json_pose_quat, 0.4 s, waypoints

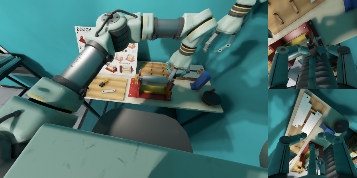R 623 -320 231, 0 0 -100, -100 -6 0, 36, tips 0 -26 147, 22 13 146, -23 13 147. L 466 -138 146, 1 1 -100, 8 -100 -1, 26, tips 0 23 133, 17 -9 132, -18 -11 133. Base. Camera 98 10 511, 56 10 -83, 18 -98 0
{"right": {"position": [0.623, -0.320, 0.231], "rotation": [0.002, -0.728, 0.686, 0.000], "gripper": 0.036, "thumb": [0.000, -0.026, 0.147], "index": [0.022, 0.013, 0.146], "middle": [-0.023, 0.013, 0.147]}, "left": {"position": [0.466, -0.138, 0.146], "rotation": [0.007, -0.999, -0.039, -0.007], "gripper": 0.026, "thumb": [0.000, 0.023, 0.133], "index": [0.017, -0.009, 0.132], "middle": [-0.018, -0.011, 0.133]}, "base": [0.000, 0.000, 0.000]}

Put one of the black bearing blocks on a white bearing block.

{"right": {"rotation": [0.002, -0.728, 0.686, -0.001], "gripper": 0.037, "thumb": [0.000, -0.027, 0.147], "index": [0.023, 0.013, 0.147]}, "left": {"position": [0.466, -0.136, 0.144], "rotation": [0.008, -0.999, -0.046, -0.007], "gripper": 0.023, "thumb": [0.000, 0.021, 0.132], "index": [0.017, -0.008, 0.132], "middle": [-0.016, -0.009, 0.132]}}
